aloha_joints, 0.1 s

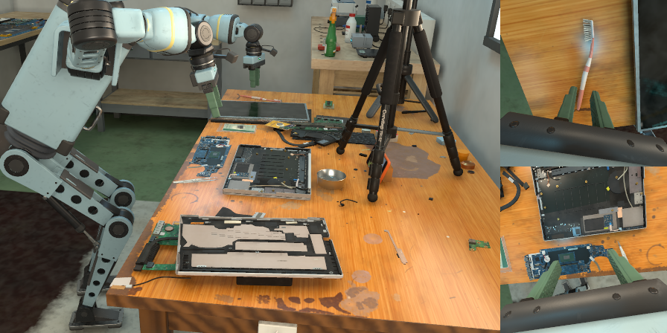R joints 23 115 16 129 -81 69 -122, 433 -373 177, 27 -4 -96, -19 -98 -2, 80. L joints 128 34 -102 58 99 -80 -16, 677 316 67, 5 -3 -100, -62 -79 -1, 24. Torso joints 305. Base. Camera 268 -1746 597, 17 90 -40, 98 -18 3
[2.235, 0.592, -1.788, 1.004, 1.729, -1.398, -0.273, 0.22, 0.400, 2.003, 0.286, 2.255, -1.414, 1.200, -2.135, 0.73, 0.305, 0.000, 0.000, 0.000]

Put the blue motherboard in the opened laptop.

[2.234, 0.592, -1.788, 1.004, 1.729, -1.399, -0.273, 0.22, 0.157, 2.151, 0.375, 2.274, -1.355, 1.084, -1.991, 0.73, 0.305, 0.000, 0.000, 0.000]
